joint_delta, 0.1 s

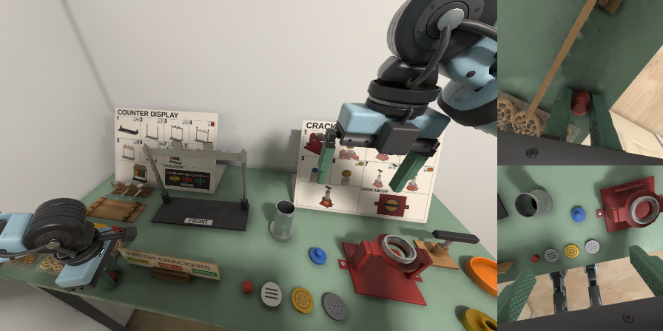R joints 131 30 -70 99 -75 113 -106, 471 -131 294, 0 0 -100, 0 -100 0, 110. L joints 116 85 -104 133 -102 78 -23, 346 378 16, 0 1 -100, -95 -31 -1, 21. Torso joints 374. Base. Camera 212 15 492, 80 13 -59, 17 -99 0

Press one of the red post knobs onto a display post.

L508506512507513515498479 B500500500
